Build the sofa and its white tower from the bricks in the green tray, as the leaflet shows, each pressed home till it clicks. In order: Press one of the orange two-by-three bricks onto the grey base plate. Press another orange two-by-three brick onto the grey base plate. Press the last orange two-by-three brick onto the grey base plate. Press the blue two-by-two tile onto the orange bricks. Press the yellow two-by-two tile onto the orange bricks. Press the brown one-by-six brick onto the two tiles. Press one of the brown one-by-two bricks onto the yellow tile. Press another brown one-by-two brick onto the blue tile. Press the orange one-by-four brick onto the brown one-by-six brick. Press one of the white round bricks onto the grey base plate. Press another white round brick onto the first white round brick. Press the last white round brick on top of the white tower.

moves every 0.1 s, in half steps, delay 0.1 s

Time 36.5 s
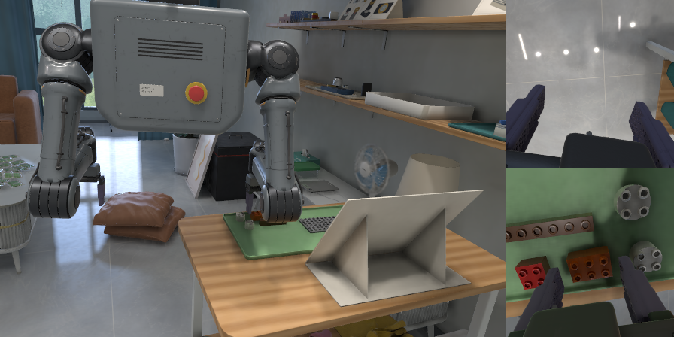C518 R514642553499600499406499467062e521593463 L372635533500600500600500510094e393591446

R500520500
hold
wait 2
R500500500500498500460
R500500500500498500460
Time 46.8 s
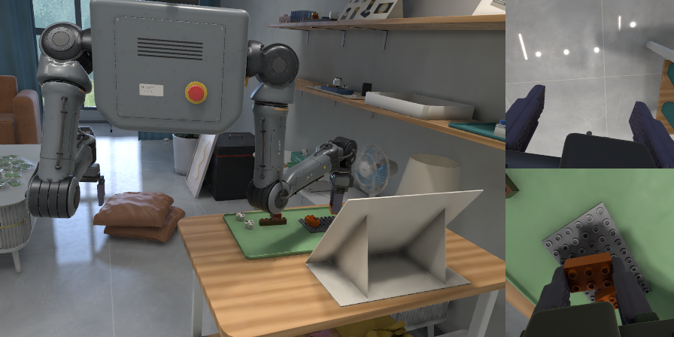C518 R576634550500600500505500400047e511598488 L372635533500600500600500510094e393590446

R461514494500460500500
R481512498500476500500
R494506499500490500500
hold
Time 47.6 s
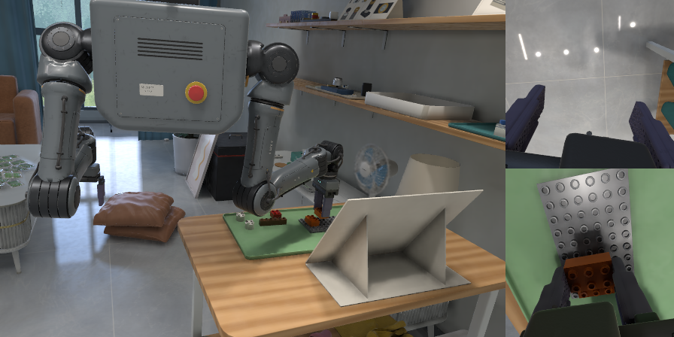C518 R569637549500600500531500405047e507598485 L372635533500600500600500510094e393590446

R498524499
R496520498
R498514499
R500508500
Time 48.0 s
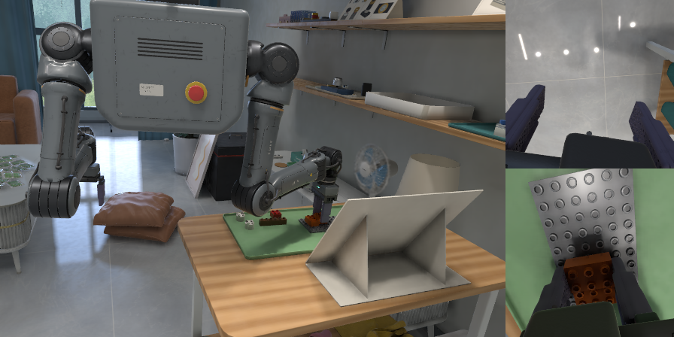C518 R568642549500600500531500405047e506598485 L372635533500600500600500510094e393590446

R500510500
R500514500
R498518499
R499524497
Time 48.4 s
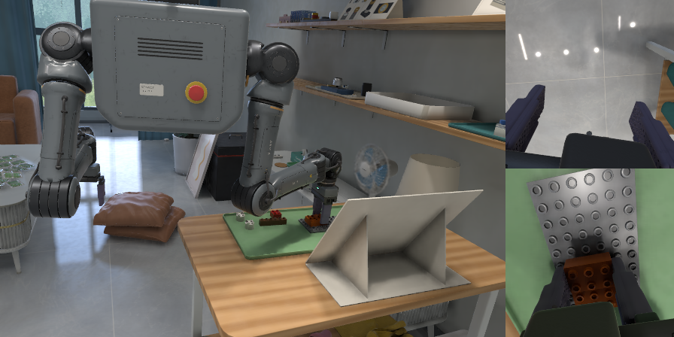C518 R568643549500600500531500405047e506598484 L372635533500600500600500510094e393590446

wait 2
R498512499
R500504500
R500502500
hold
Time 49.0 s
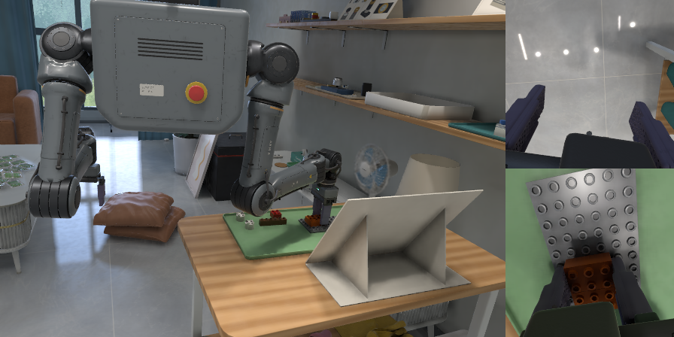C518 R568643549500600500531500405047e505598484 L372635533500600500600500510094e393590446

hold
R500502500499500502515
hold
hold
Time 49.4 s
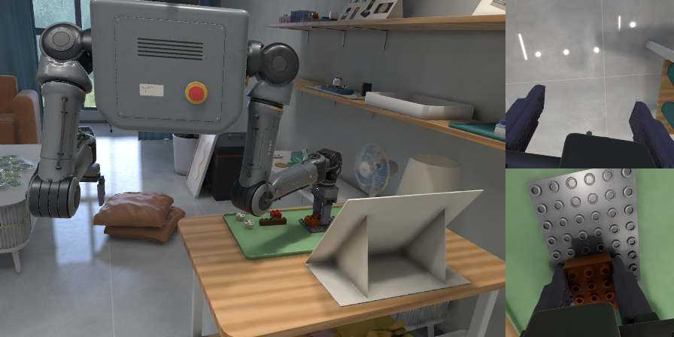C518 R568643549500600500531500405047e505598485 L372635533500600500600500510094e393590446

hold
hold
hold
R502496501
R504478502501502498500
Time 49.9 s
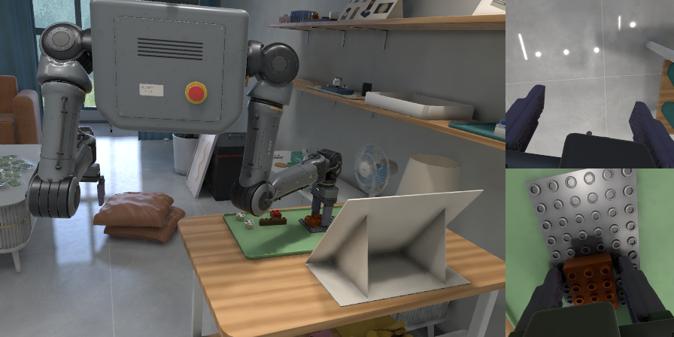C518 R568644549499600500531500405062e505598485 L372635533500600500600500510094e393590446

R514460504501508498500
R539456515500526500500
R565460526500544500500
R583468534500550500500
